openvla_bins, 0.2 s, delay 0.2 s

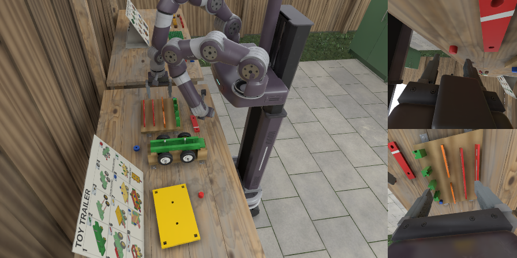R -173 -176 1280, -4 69 72, -99 8 -13, 94. L 72 -88 1370, 25 4 97, -93 -27 25, 56. Base. Camera 1693, 3 -72 -69

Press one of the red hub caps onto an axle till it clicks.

128 128 128 128 128 128 255 132 129 144 128 128 128 151 128 128 128
